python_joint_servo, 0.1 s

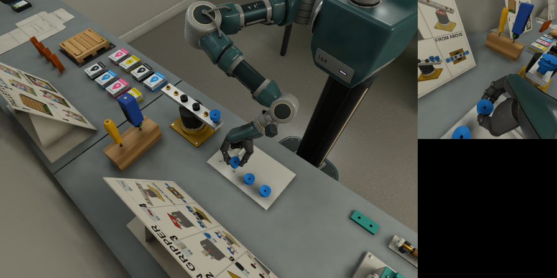R joints 95 15 -114 120 -132 97 -7, 478 33 73, 36 28 -89, 60 -80 -1, 21, tips 16 28 124, 23 64 125, 6 64 124, -10 41 57, -21 41 52. Torso joints 641. Base. Camera 731 334 765, -28 -50 -82, -83 56 -6
arm.servo_j([1.658, 0.264, -1.988, 2.102, -2.302, 1.698, -0.128])
arm.gripper.move(0.021)
arm.move_thumb(0.016, 0.028, 0.124)
arm.move_index(0.023, 0.064, 0.125)
arm.move_middle(0.006, 0.064, 0.124)
arm.move_ring(-0.010, 0.041, 0.057)
arm.move_little(-0.021, 0.041, 0.052)
torso.move(0.641)
base.move(0.000, 0.000, 0.000)

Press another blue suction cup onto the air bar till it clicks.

arm.servo_j([1.772, 0.344, -1.923, 2.185, -2.235, 1.659, -0.253])
arm.gripper.move(0.006)
arm.move_thumb(0.018, 0.055, 0.113)
arm.move_index(0.021, 0.050, 0.120)
arm.move_middle(0.005, 0.051, 0.119)
arm.move_ring(-0.011, 0.042, 0.057)
